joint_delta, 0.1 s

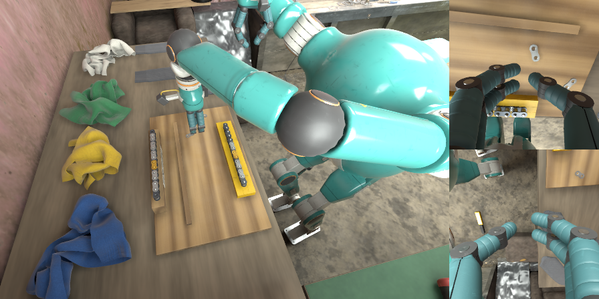R joints 154 94 -65 130 141 -110 91, 289 -232 229, 0 0 -100, 99 -17 0, 18, tips 0 -18 145, 12 17 146, -12 17 147. L joints 144 25 -89 71 -65 84 -21, 504 -123 72, -1 -4 -100, -11 -99 4, 10, tips 0 14 145, 12 -12 146, -12 -13 147. Torso joints 293. Base. Camera 601 334 550, -23 -57 -79, -93 38 1

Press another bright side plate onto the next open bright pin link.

Rt500499500i500500500m500500500 L501464483441505494619501t500500500i500500500m500500500
